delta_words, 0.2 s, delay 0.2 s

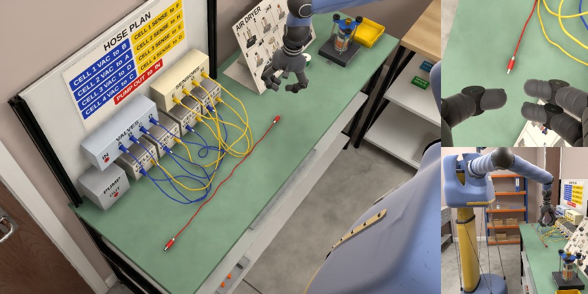R 219 1139 1011, -5 100 1, -95 -5 31, 17, tips 0 -21 159, 15 20 160, -15 19 159. Base. Camera 1319, 0 83 56, 100 0 0

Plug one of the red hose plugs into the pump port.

R right 8 down 87 away 6 cw 10 tipright 2 open 1t500499500i500500500m500500500 B500500500
